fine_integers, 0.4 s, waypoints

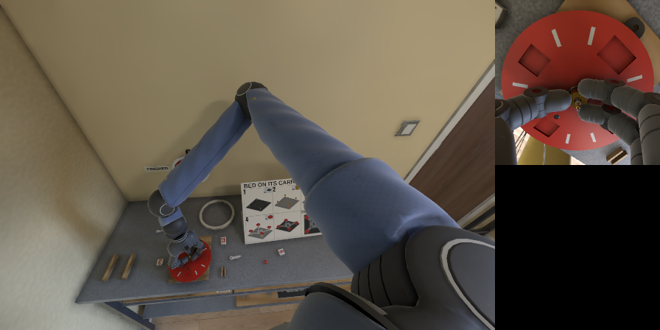R 557 0 35, 0 0 -100, 22 -97 0, 7, tips 0 -18 158, 15 10 160, -15 12 160. Base. Camera 132 -45 840, 67 -38 -63, -49 -87 0
55748,41,3521,31186,3510,-6,668,0,-1841,15833,1517,985,15995,-1517,1168,16012,0,0,0

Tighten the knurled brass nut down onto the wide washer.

55814,14,3502,30109,-8988,-87,0,0,-1104,15473,1517,474,15737,-1517,483,15667,-3,1,5
